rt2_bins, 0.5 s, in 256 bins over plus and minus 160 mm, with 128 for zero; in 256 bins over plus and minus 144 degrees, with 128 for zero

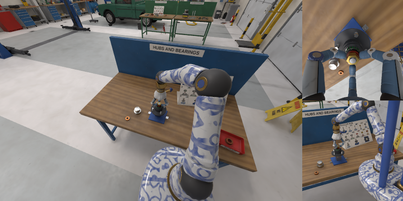R 522 124 156, 0 0 -100, -100 -1 0, 36, tips 0 -26 133, 23 13 133, -22 13 132. Base. Camera 19 156 760, 67 4 -75, 6 -100 0

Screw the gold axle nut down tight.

0 128 128 128 128 128 123 210 128 133 128 123 125 128 132 126 128 128 128 128
